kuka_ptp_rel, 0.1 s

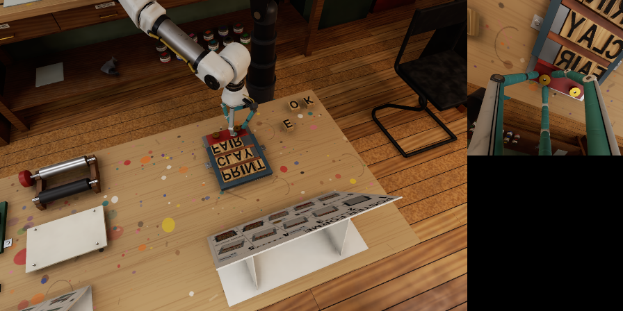R joints 81 118 -107 117 -98 64 -48, 195 -530 30, 2 0 -100, -67 -74 -1, 33, tips 0 -23 199, 20 11 199, -20 12 199. Torso joints 430. Base. Camera 559 -1060 839, -32 44 -84, 83 55 -3

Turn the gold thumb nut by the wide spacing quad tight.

PTP_REL {A1 -0.36, A2 -0.17, A3 0.31, A4 -0.05, A5 0.07, A6 0.02, A7 -12.79}
GRIP(33.6)
